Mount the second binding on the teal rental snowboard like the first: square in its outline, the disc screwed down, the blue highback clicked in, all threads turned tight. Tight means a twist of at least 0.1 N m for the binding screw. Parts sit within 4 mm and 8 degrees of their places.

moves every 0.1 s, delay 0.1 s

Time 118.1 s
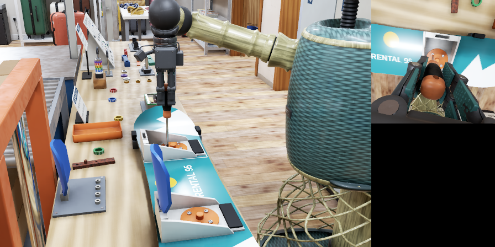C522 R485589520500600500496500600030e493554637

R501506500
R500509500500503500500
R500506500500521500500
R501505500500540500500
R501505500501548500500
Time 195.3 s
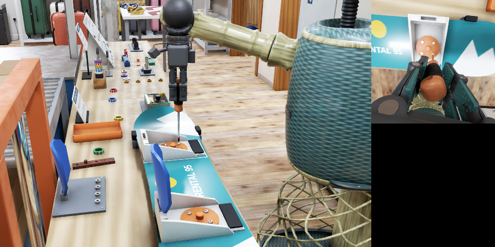C522 R494590531500600500501500600030e495556649

hold
hold
R500500499
R499501499e503491502
R499502500e504488502
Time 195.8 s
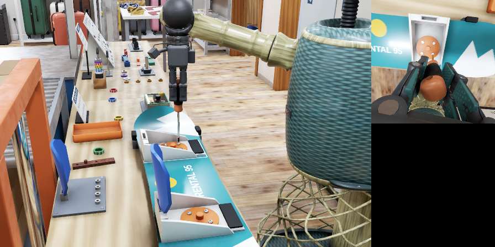C522 R494591531500600500500500600030e496554649

R500501500e504489503
R500505500e502495502
R500508500500504500500
R500506500500522500500
R500504500500541500500
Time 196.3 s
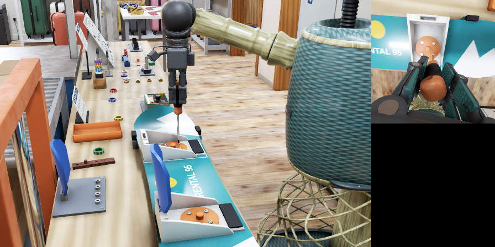C522 R494592531500600500507500600030e497552650

R500504500501550500500e505486502
R500504499501553500500
R501504499501554500500
R501504500500555500500
R500504500500555500500e508482501
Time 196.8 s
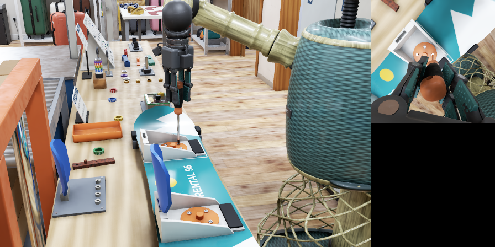C522 R494592531500600500588500548030e501540651

R500504499501555500500e507483499
R500504499501543500500
R500504499501522500500
hold
hold
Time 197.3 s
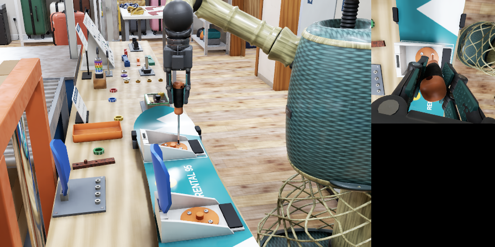C522 R494592531500600500600500497030e503534650

R500504501500505500500
R500504501500500500500
R499503500500496500500
R499499500501496500500
R500494499501497500500
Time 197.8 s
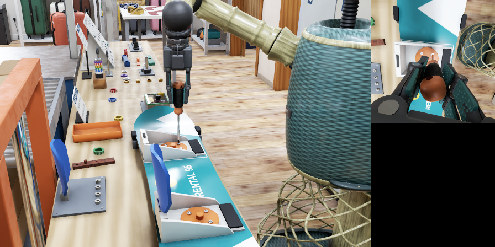C522 R494592531500600500600500501030e503535651

R501491496500492500500
R502493493500483500500
R501497493500470500500
R500499494500458500500
R501500494500453500500e489521494
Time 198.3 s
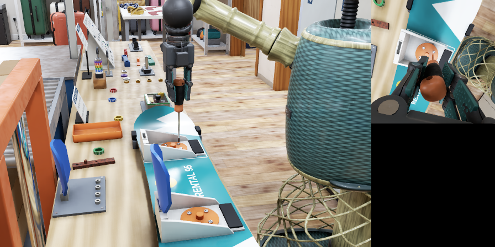C522 R494589528500600500590500544030e501538648

R501500494500453500500
R500500494500453500500
R501500495500453500500
R501500495499452499500e492520494
R501500495500453499500e492519493
